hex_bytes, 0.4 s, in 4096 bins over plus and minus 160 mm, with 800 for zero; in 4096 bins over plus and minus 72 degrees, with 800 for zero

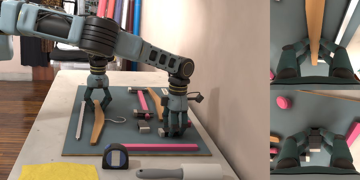R 155 466 1008, 0 100 0, 23 0 -97, 12, tips 19 -13 130, 19 15 130, -19 20 131, -19 -20 130. L -122 467 1203, 0 100 0, -98 0 -20, 20, tips 19 17 130, 19 -19 131, -19 -18 131, -19 15 131. Base. Camera 491, 2 31 95, 100 -5 0

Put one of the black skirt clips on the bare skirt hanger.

7EE8017B1800800800FFF80085A7C780078A78F80078979780087D7968057F97E2800800800F2E800800800800800800800800800800800800800800800
